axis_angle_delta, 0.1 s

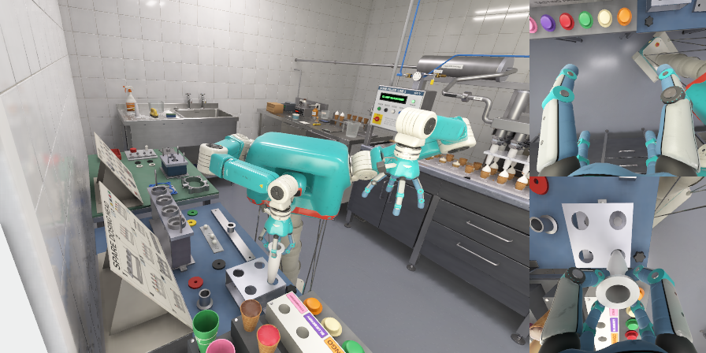R 461 26 202, 0 1 -100, -6 100 1, 32, tips 0 -23 121, 22 0 121, 0 23 121, -23 0 120. L 390 323 418, 0 0 -100, 0 -100 0, 126, tips 0 73 123, 73 0 123, 0 -73 123, -73 0 123. Base. Camera 1127 143 736, -89 -23 -39, -29 95 8

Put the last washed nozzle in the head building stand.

right position: 0.0 0.1 4.2; rotation: -0.08 0.93 -0.35 0.1; gripper: 1.7; thumb: 0.0 1.2 -0.4; index: -1.8 0.0 -0.8; middle: 0.0 -1.9 -0.8; ring: 1.9 0.0 -0.8
left position: 0.0 0.0 0.0; rotation: -0.15 -0.91 0.39 0.1
base: 0.0 0.0 0.0
